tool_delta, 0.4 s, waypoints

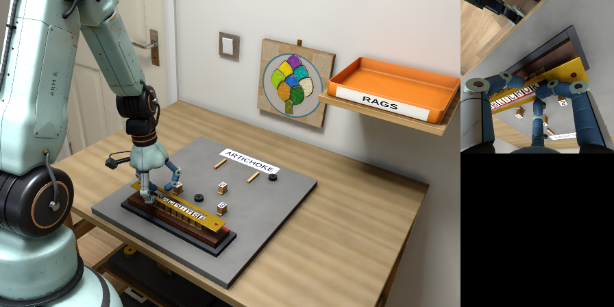R -166 658 851, 13 99 -6, 15 5 99, 28, tips 0 -31 134, 5 3 126, -25 17 135. Base. Camera 739, 2 53 85, 100 -4 0

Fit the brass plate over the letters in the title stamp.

R501500502500500499485t500512493i501501501m509484491 B500500500
